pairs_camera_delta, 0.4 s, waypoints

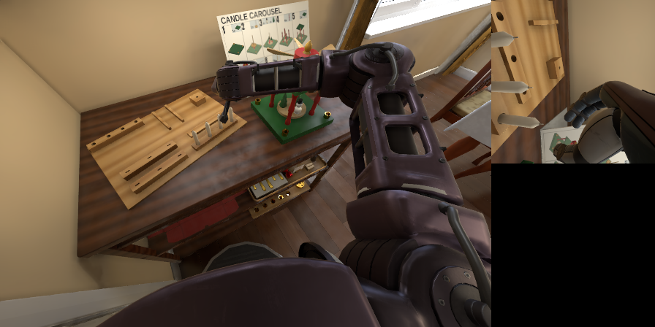R -51 -224 561, 35 -4 93, -80 -53 28, 28, tips 13 19 104, 20 59 105, 5 60 105, -8 34 55, -18 33 50. Base. Camera 483, 0 -54 -84

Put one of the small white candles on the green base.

position x=-8 y=+7 z=+26 rotation rx=-2.4 ry=+5.6 rz=+4.7 grip=+1 thumb thumb_x=+0 thumb_y=+0 thumb_z=+0 index index_x=+0 index_y=+0 index_z=+0 middle middle_x=+0 middle_y=+0 middle_z=+0 ring ring_x=+0 ring_y=+0 ring_z=+0 little little_x=+0 little_y=+0 little_z=+0 | base forward=+0 left=+0 turn_left=+0.0
